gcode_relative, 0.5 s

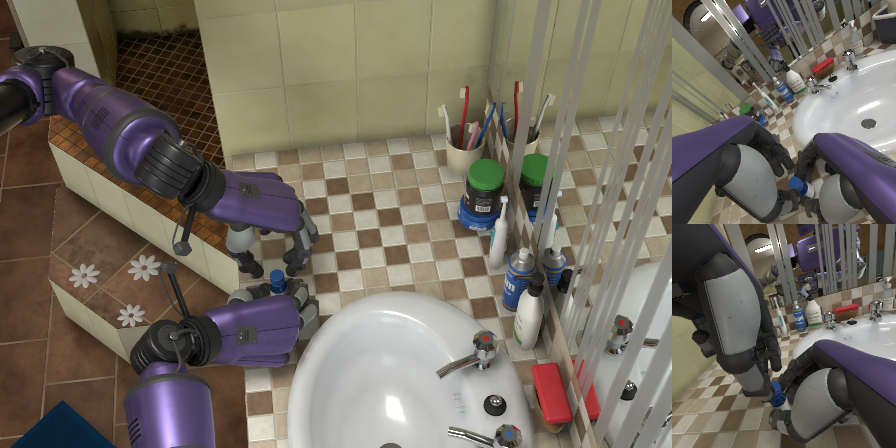R 598 411 891, 17 75 -64, 98 -21 1, 27, tips 26 55 217, 41 107 219, 12 108 219, -18 75 98, -39 73 89. L 597 418 976, 0 0 -100, -99 -13 0, 40, tips 27 -48 217, 41 -114 220, 11 -114 219, -17 -70 116, -37 -68 104. Camera 651 -658 2458, 4 61 -79, 99 -11 -4

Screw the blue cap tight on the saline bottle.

T1 G91 G1 X0.0 Y0.0 Z0.0 A0.0 B0.0 C0.0 S11.8
T2 G91 G1 X-0.2 Y-0.9 Z-4.2 A0.0 B0.1 C2.3 S36.7
T2 M100 (thumb) 0.1 -3.5 0.5
T2 M100 (index) 1.0 1.6 -0.2
T2 M100 (middle) -0.5 0.2 -0.3
T2 M100 (ring) 0.1 -0.6 0.7
T2 M100 (little) -0.4 0.6 0.9
